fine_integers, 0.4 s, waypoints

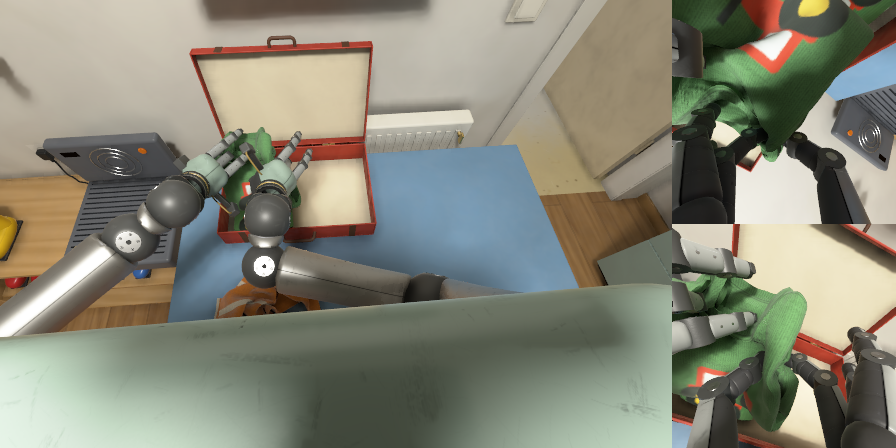R 553 101 247, 87 4 -49, 26 -88 39, 6, tips 0 -25 144, 23 78 145, 0 -1 146, -23 77 145. L 561 232 246, 80 -1 -60, -31 84 -44, 3, tips 0 1 143, 23 -78 145, 0 -20 146, -23 -86 142. Base. Head -5 64. Camera 115 -2 805, 44 -4 -90, -8 -100 0
55343,10055,24733,24680,6433,14540,631,0,-2467,14448,2303,7793,14525,0,-66,14566,-2303,7725,14536,56084,23154,24635,-6197,21468,-3299,299,0,104,14301,2303,-7758,14524,0,-1965,14585,-2303,-8645,14161,0,0,0,-828,11154

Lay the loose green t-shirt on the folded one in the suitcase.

53931,11176,22733,24714,6449,14530,14,0,-1878,14293,2303,7741,14527,0,-819,14202,-2303,7749,14495,54672,24275,22635,-6272,21519,-3324,0,0,-943,13712,2303,-7747,14532,0,167,13741,-2303,-8666,14149,-1,-56,-3,-828,11155
